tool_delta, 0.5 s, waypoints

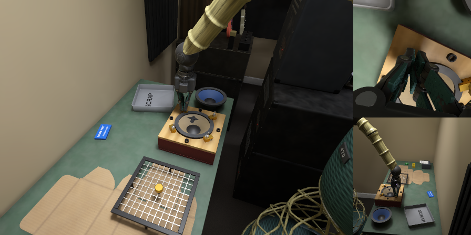R 46 522 691, 1 100 0, 98 -1 -21, 5. Camera 644, 2 65 76, 100 -2 0

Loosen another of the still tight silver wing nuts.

R499500501501500374495
